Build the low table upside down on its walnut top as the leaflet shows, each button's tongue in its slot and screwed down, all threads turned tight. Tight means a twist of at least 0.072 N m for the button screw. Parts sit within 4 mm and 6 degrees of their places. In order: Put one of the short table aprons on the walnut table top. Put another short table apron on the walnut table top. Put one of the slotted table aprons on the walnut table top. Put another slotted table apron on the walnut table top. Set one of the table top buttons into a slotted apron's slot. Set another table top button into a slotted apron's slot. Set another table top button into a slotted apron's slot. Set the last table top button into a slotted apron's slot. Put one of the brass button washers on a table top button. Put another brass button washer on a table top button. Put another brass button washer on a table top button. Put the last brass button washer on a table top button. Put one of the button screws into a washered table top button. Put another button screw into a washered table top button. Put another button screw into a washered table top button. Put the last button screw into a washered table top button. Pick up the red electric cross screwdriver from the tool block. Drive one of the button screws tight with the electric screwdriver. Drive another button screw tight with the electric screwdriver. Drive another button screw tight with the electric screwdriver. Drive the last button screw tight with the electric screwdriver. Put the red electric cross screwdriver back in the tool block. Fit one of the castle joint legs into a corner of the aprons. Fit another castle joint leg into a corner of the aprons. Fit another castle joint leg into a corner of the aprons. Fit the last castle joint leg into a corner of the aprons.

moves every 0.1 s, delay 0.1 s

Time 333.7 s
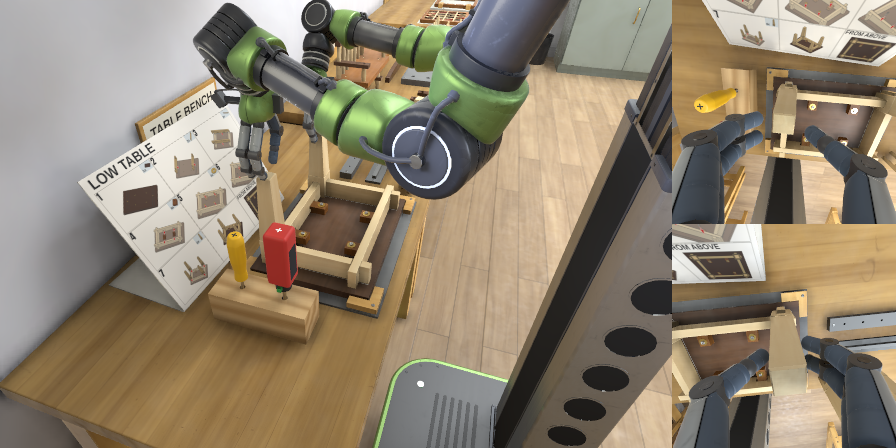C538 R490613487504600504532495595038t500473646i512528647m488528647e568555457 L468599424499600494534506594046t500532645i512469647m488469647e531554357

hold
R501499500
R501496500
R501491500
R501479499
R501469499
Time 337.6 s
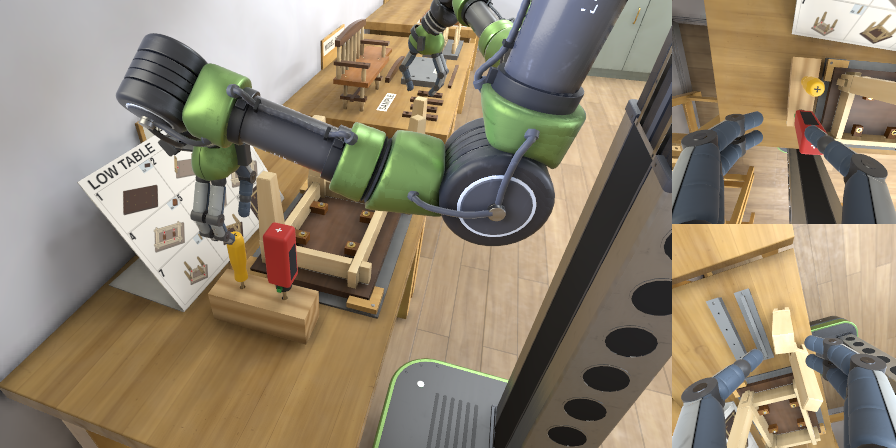C538 R559603532503600498587497451046t500468646i512531647m488531647e589558440 L463595376500600500534500594046t500532645i512469647m488469647e540557343

hold
hold
R500499500
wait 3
R501506500
R501514500
R501524499500499500500
R501531499
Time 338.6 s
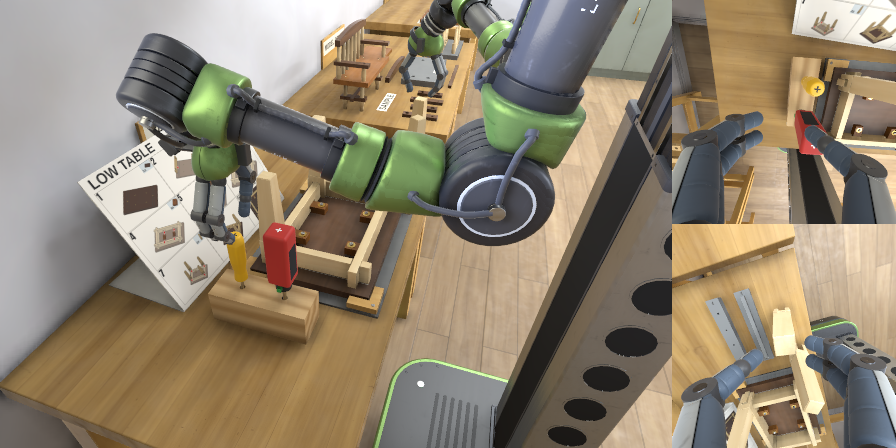C538 R558605532503600498587496451046t500468646i512531647m488531647e589558440 L463595376500600500534500594046t500532645i512469647m488469647e540557343

R501533499
R501530499
R501522499
R501514499
R501507499
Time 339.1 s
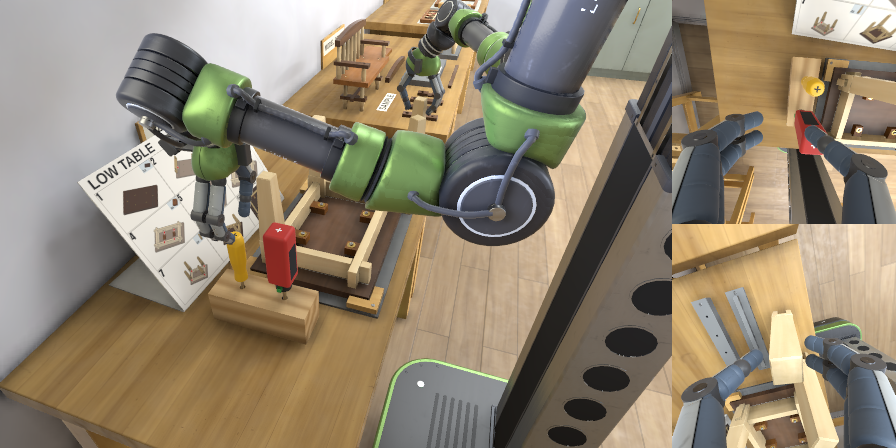C538 R558617532503600498587496452046t500468646i512531647m488531647e589558440 L463595377500600500534500594046t500532645i512469647m488469647e540557343

hold
hold
hold
Rt500505500i500496500m500495500
Ri500495500
Rt500505500i500495500m500495500
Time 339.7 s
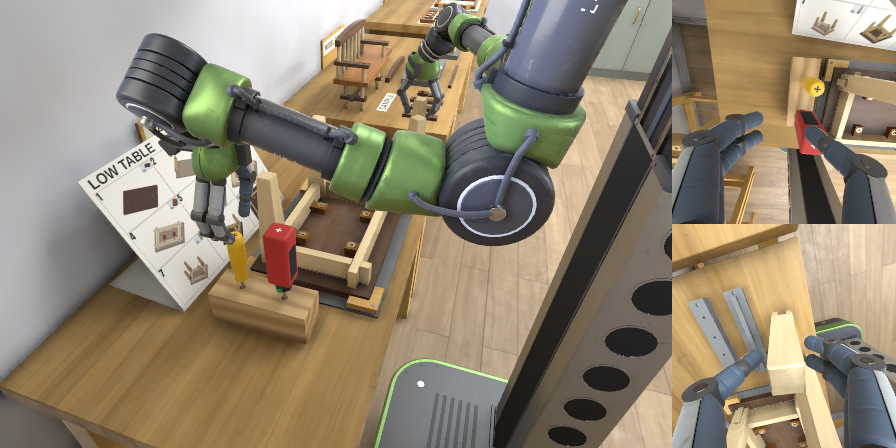C538 R558619532503600498587496452044t500469646i512530647m488530647e589558440 L463595376500600500534500594046t500532645i512469647m488469647e540557343

Rt500505500i500495500m500495500
Rt500505500i500495500m500495500
Rt500505500i500495500m500495500
Rt500505500i500495500m500495500
R501500500t500504499i500498499m500497499
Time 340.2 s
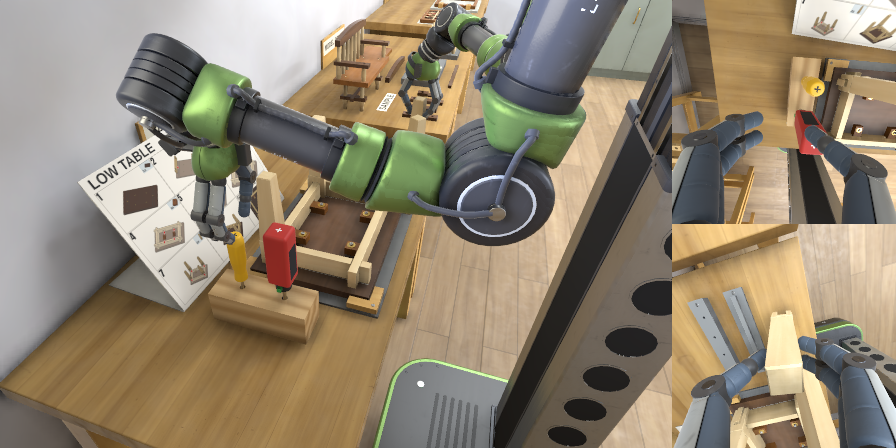C538 R558619532503600498587496452028t500477646i512522647m488523647e589558440 L463595376500600500534500594046t500532645i512469647m488469647e540557343

Rt500511496i500492497m500492497
Rt500518492i500487495m500486495
Rt500519492i500485495m500485495
R501497499i500485495m500484495
R500494499
R499490498i500484495
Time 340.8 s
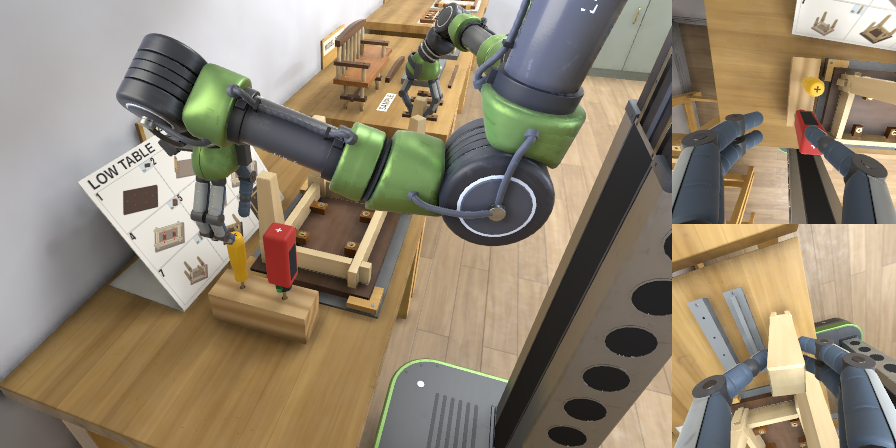C538 R558619532503600498587496452026t500479645i512522646m488522647e589558440 L463595377500600500534500594046t500532645i512469647m488469647e540557343

R496485495500498500500
R487478487500494500500
R475471477500489500500
R462468465500484501500
R453468457500481501500
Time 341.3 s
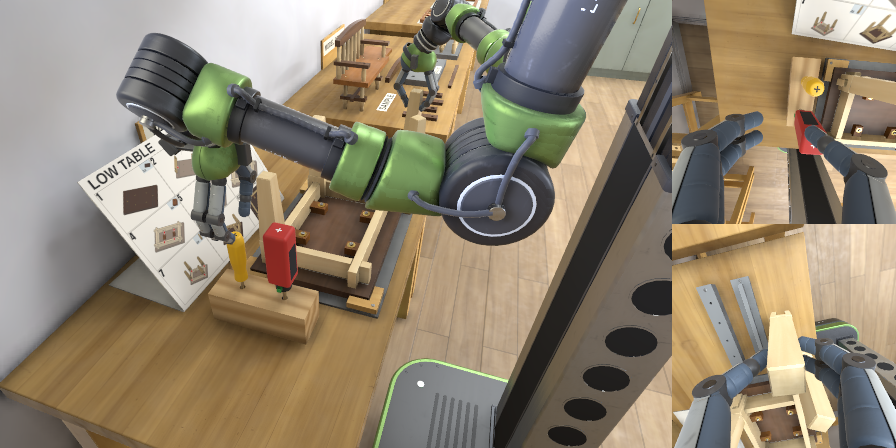C538 R553611527503600498591496459026t500479645i512522646m488522647e590558438 L463595377500600500534500594046t500532645i512469647m488469647e540557343

R448469452500479501500
R448471449500477501500
R454475444500475501500
R462480438499474501500
R472487431499472501500
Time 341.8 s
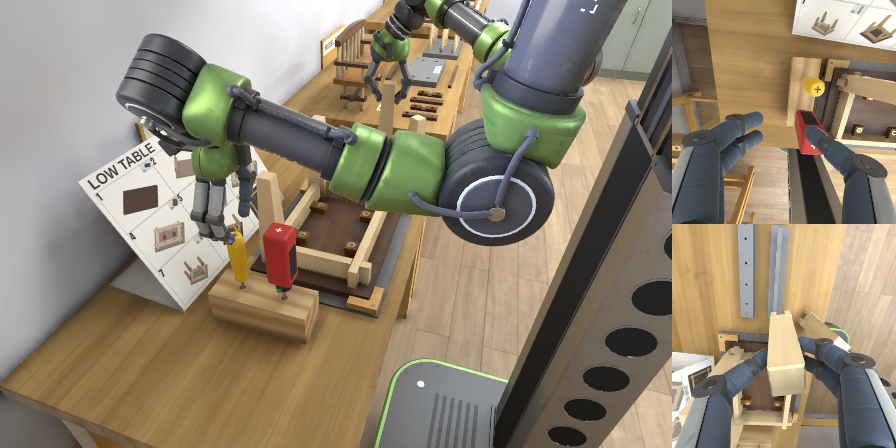C538 R532599507503600500599497490026t500479645i512522646m488522647e595557434 L463595376500600500534500594046t500532645i512469647m488469647e540557343

R479492425499471501500
R485496422499470501500
R488497420499469501500
R488497420499469501500
R488497420499469501500
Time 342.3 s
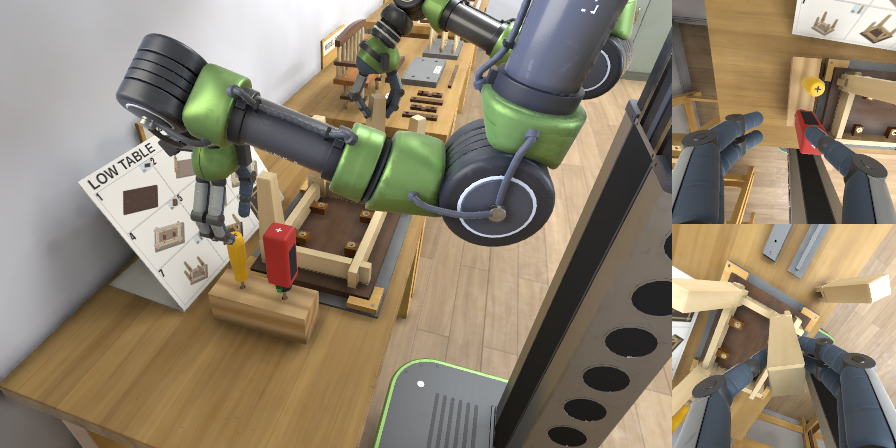C538 R523596475503600501595497532026t500479645i512522646m488522647e606555430 L463595376500600500534500594046t500532645i512469647m488469647e540557343

R488498421499469501500
R488499420499469500500
R487499420499469500500
R487500420499469500500
R487501420499469500500
